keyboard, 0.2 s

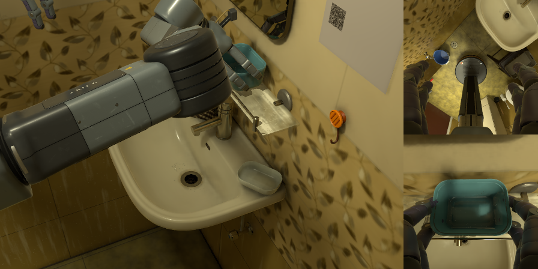R 108 731 1059, 57 77 29, 44 1 -90, 119, tips 22 -69 176, 22 69 176, -22 67 176, -22 -67 176. L -398 508 930, 0 100 0, 94 0 -34, 151, tips 22 88 176, 22 -88 176, -22 -88 176, -22 88 176. Camera 1905, 1 68 73, 100 -2 0

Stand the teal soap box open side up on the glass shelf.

R> f3 x15
